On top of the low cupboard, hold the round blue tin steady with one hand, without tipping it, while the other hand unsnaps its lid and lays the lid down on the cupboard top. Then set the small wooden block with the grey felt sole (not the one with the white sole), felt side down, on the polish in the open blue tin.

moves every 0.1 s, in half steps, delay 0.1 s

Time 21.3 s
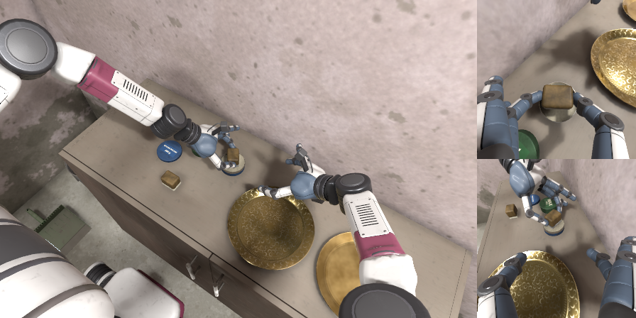C557 R533680352443562554568500573098t500442645i523600631m500557647r477602630e548605254 L502697378569572506501507400042t500532645i523412641m500472646r477417643e403600371

L500506500
hold
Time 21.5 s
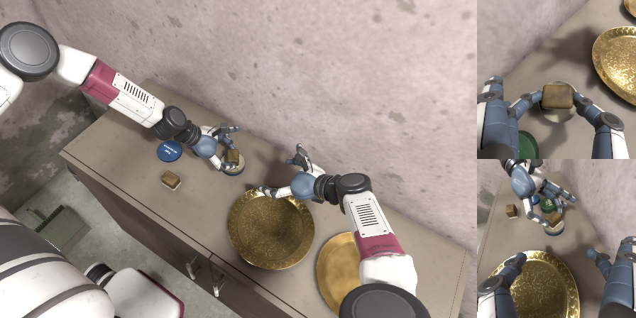C557 R533680352443562554568500573098t500442645i523600631m500557647r477602630e548605254 L502697378570572506501507400042t500532645i523412641m500472646r477417643e403601372

hold
L499502498500502500500t500488497i500501500m500518495r500496497
L499500498t500496499m500506499r500498499
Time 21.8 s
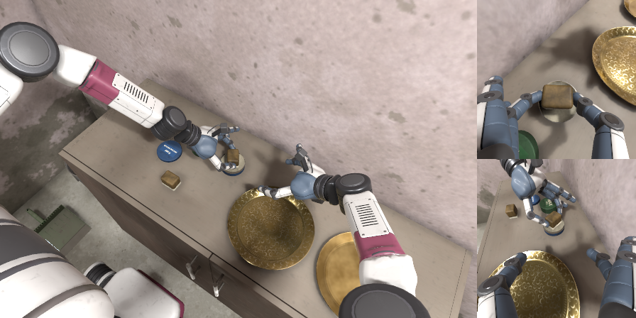C557 R533680352443562554568500573098t500442645i523600631m500557647r477602630e548605254 L502697378570572506501507400042t500532645i523412641m500472646r477417643e403601372

Lt500501500i500499500m500499500r500499500
L500498500t500502500m500498500
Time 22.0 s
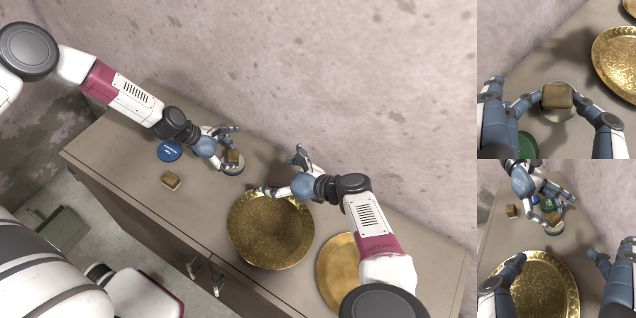C557 R533680352443562554568500573098t500442645i523600631m500557647r477602630e548605254 L502697378570572505501507400044t500533645i523413641m500471646r477417644e403601372

L500496500t500503500m500497500
L497490499t500504500m500497500
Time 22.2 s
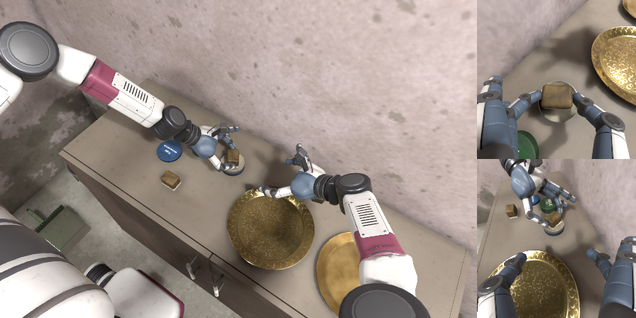C557 R533680352443562554568500573098t500442645i523600631m500557647r477602630e548605254 L502697378570572505500507400047t500534645i523412640m500470646r477416643e403601372

L491474499t500513500i500494495m500487500r500491494
L483454500i500492494m500486500r500486491
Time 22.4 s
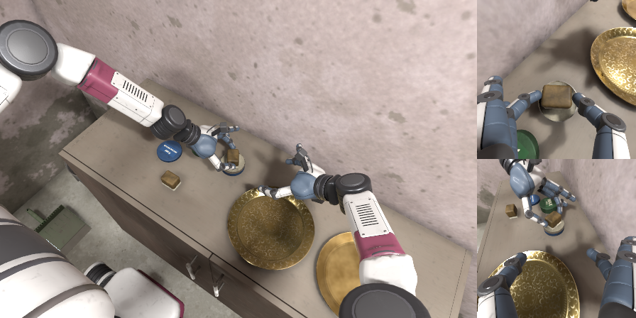C557 R533680352443562554568500573098t500442645i523600631m500557647r477602630e548605254 L501695378570572505500507400050t500536645i523412640m500468646r477416643e403600372

L470440501i500488491r500489493
L457438500t500505500i500490492r500492494
